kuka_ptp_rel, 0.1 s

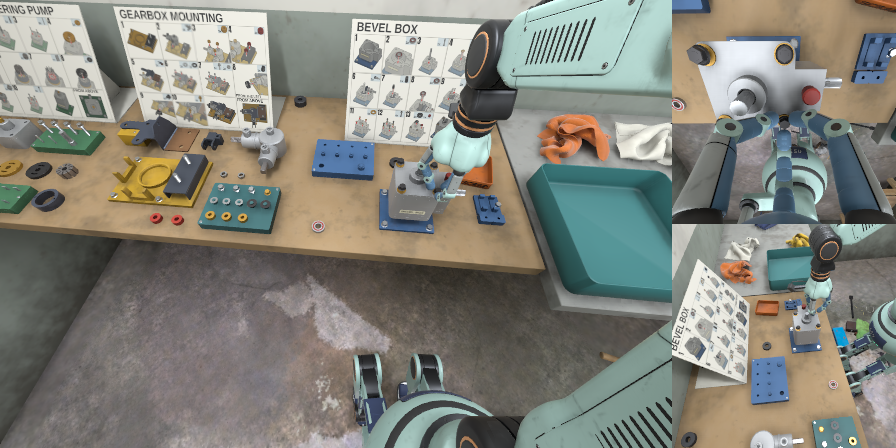R joints 0 1 107 0 61 126, 396 -2 142, 0 0 -100, -59 -81 0, 16, tips 0 -16 147, 14 7 146, -14 8 147. Torso joints 175. Camera 48 210 560, 53 0 -85, 0 -100 0

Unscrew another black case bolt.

PTP_REL {A1 0.01, A2 0.01, A3 0.06, A4 0.00, A5 -0.07, A6 -0.01}
GRIP(15.5)
